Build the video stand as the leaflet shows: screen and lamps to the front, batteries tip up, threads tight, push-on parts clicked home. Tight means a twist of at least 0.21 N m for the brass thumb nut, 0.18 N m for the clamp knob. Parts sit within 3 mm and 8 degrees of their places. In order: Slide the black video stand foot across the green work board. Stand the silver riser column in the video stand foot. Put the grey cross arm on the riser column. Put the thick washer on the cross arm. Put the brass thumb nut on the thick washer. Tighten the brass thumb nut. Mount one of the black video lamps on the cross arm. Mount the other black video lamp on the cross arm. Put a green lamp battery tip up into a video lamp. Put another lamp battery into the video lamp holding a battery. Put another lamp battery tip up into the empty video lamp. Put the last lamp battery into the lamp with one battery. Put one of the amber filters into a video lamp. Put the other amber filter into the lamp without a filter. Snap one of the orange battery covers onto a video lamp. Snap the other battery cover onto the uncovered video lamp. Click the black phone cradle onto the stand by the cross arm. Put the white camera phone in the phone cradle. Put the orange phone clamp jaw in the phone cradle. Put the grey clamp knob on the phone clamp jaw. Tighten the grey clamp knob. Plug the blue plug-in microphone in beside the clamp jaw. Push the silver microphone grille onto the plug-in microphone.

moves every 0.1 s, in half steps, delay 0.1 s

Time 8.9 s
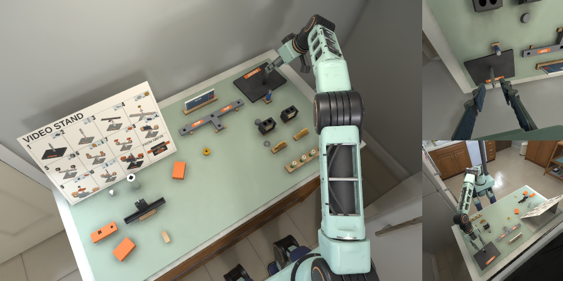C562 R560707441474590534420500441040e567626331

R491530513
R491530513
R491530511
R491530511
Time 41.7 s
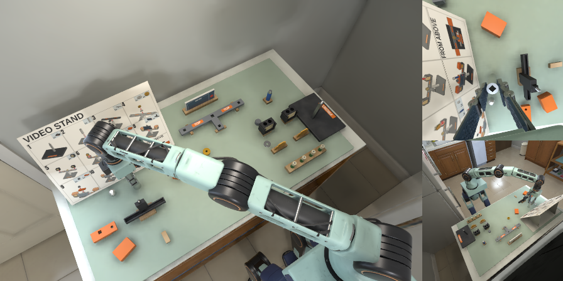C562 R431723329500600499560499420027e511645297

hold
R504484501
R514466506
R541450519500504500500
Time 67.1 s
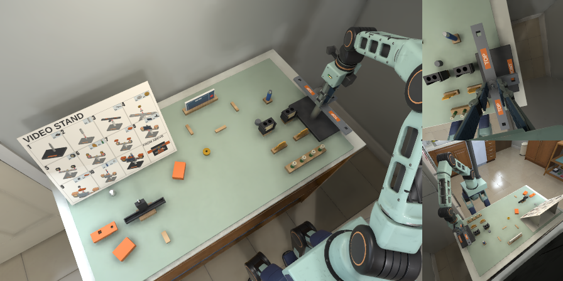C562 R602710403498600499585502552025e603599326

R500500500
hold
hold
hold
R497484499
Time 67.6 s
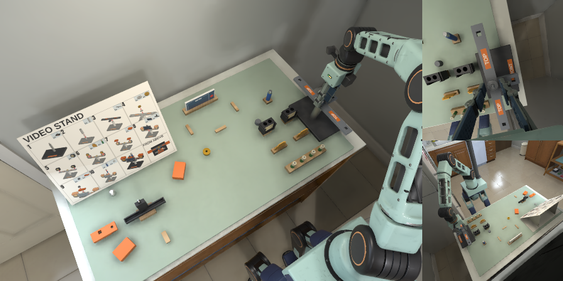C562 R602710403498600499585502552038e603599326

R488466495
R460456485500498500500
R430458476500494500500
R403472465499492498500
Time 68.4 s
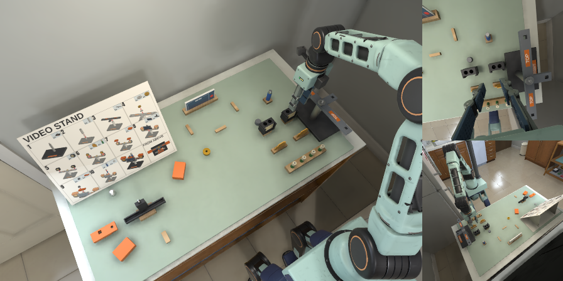C562 R569702390500600499581501559042e590591316

R382522457500492500500
R385526458501492502500
R387528460501492502504
R386532458498492501500
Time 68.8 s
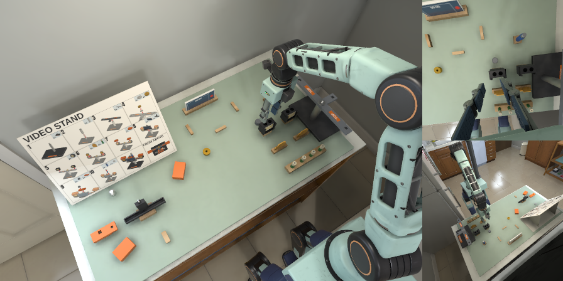C562 R547707382500600500577500563044e582591315

R386534458500492500500
R385538460501492502500
R390540461501494502503
R391544460500494500500
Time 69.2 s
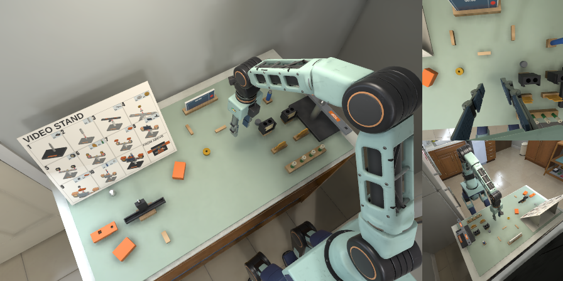C562 R522715373500600499574501568048e570595317

R393550460500492500500
R405552464501492502500
R422552472501494502500e454540512
R449544482e468534512
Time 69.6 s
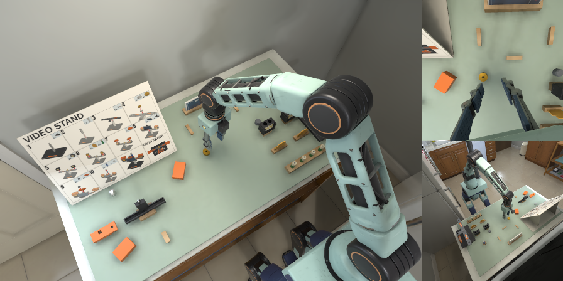C562 R500726365501600499570500572050e556604320

R472536490501498502500
R489520497
hold
hold
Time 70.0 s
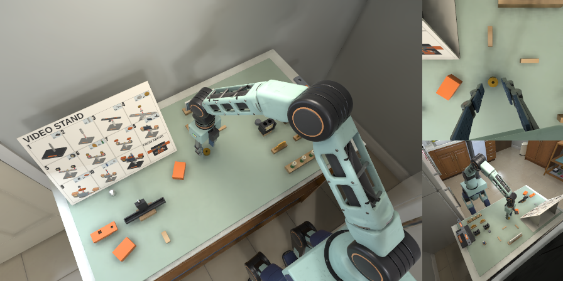C562 R494732363500600499569500572050e550609322

hold
hold
R500512500
R501526502
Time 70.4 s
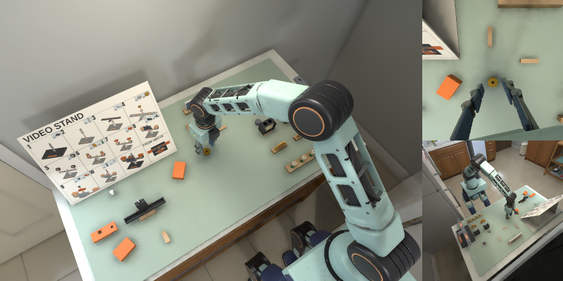C562 R494733363500600499569500572049e550610322

R501532502
R500528500
R499516498
hold
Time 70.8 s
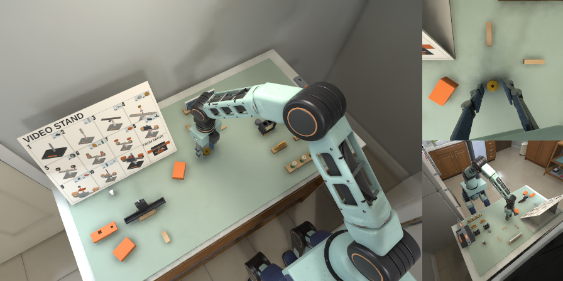C562 R494739363500600499569500572050e549613323

hold
R502500499502500499460
R500500500502500499460
R500500500500500500460
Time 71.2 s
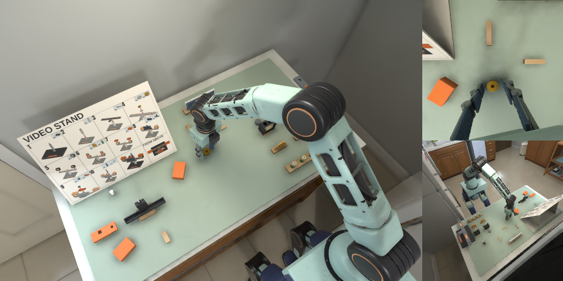C562 R494739363500600500569500572048e548612323

R501500502500500500460
R500500500500500500468
hold
hold
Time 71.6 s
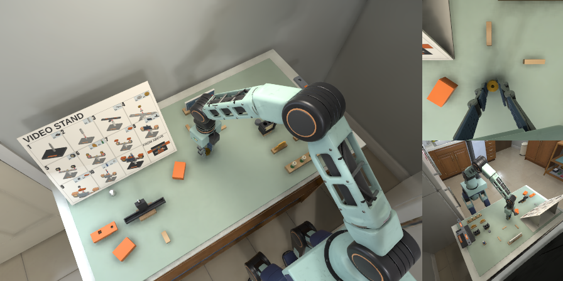C562 R494739363500600500569500572028e548612323

hold
R505484503500498500500
R514466506500494500500
R540450515500482500500
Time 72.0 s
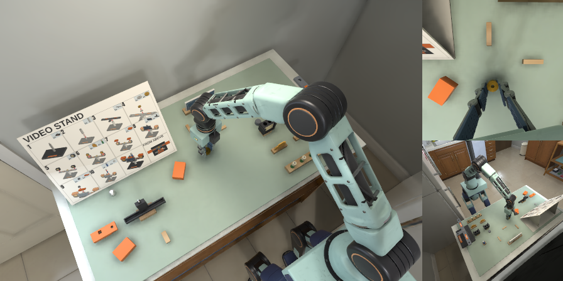C562 R495735364500600500567500574028e550610322

R568444523498468501500
R590442533498460501500
R602446538498454501500
R607448540497450499500
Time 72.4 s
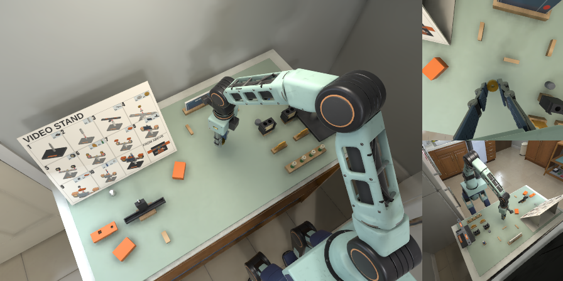C562 R514723370499600500543500590028e566601322

R609452540499452498500
R610456539500450500500
R613458540500448500500
R613462540499448498500
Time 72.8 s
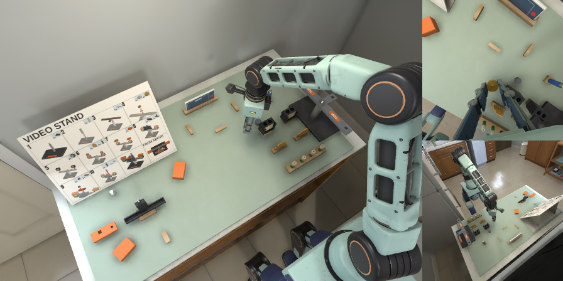C562 R538713379499600500506500600028e584595321

R611464541499448498500
R613464540500448500500
R614466542500448500500
R613470540500448500500e567506500
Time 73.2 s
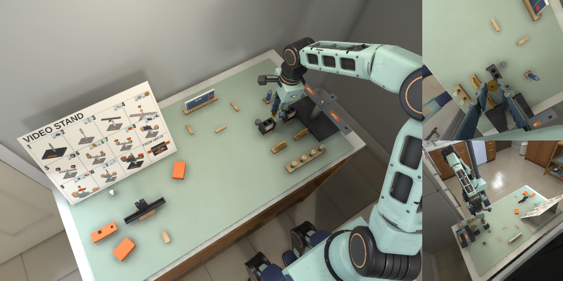C562 R563705388498600500466500594028e598593319

R613474540500448500500
R618476543500446500500
R613482540500448500500
R606494538500450500500
